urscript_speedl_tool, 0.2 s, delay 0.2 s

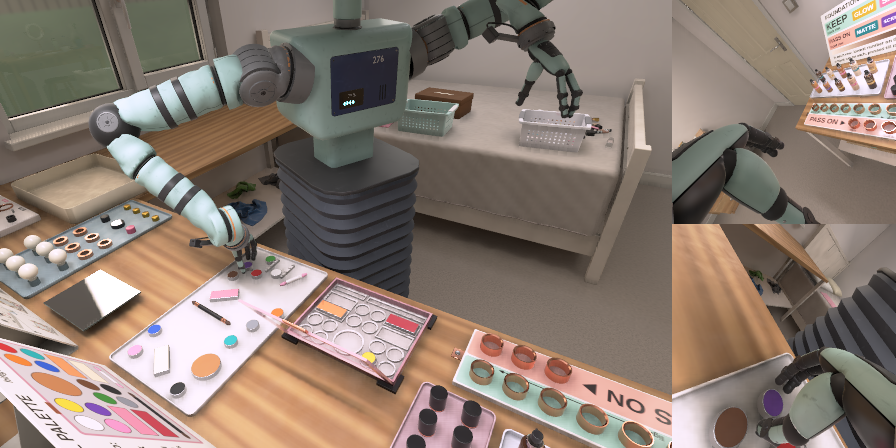R -257 620 809, 0 100 0, 17 0 99, 40, tips 12 13 105, 20 65 105, 5 65 105. L 387 232 762, 0 100 0, -52 0 85, 81, tips 13 10 103, 18 -89 104, 3 -90 105. Base. Camera 642, -2 53 84, 100 4 0

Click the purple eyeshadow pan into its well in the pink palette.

speedl(in_tool([0.000, 0.000, 0.000, 0.00, 0.00, 0.00]), a=5) # right
rq_move(142) # right
set_thumb([-0.001, 0.021, 0.000]) # right
set_index([0.000, -0.015, 0.000]) # right
set_middle([0.000, -0.015, 0.000]) # right
speedl(in_tool([0.000, 0.000, 0.000, 0.00, 0.00, 0.00]), a=5) # left
rq_move(0) # left
set_thumb([0.000, 0.000, 0.000]) # left
set_index([0.000, 0.000, 0.000]) # left
set_middle([0.000, 0.000, 0.000]) # left
set_base([0.000, 0.000, 0.00])
